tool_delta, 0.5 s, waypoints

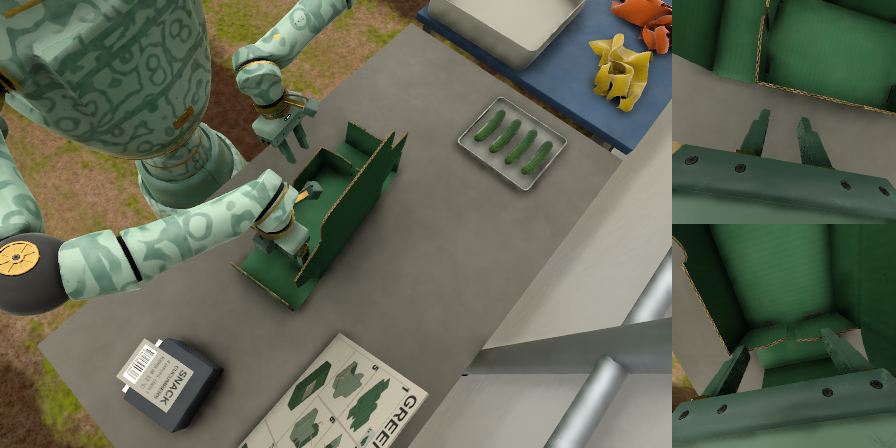R -101 725 240, -2 100 1, 81 2 -59, 92. L -81 737 461, 27 94 -20, -58 -1 -82, 36. Base. Camera 813, 1 93 36, 100 -1 0

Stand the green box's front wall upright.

R499500512499500500501 L505376502501478500500 B500500500
